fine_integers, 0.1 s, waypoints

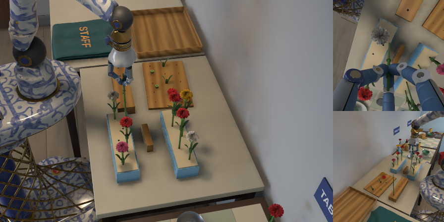R 293 -246 277, 0 1 -100, 90 -43 0, 1, tips 0 -8 146, 7 4 146, -7 4 146. Base. Camera -184 -1195 1225, 40 57 -72, 84 -54 4
29349,-24563,27692,-26522,-16760,-79,63,0,-828,14605,742,391,14582,-700,442,14559,0,0,0

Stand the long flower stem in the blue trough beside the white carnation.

27510,-26729,26872,-26628,-16684,-28,0,0,372,13934,-738,-404,13601,688,-442,13578,37,5,10
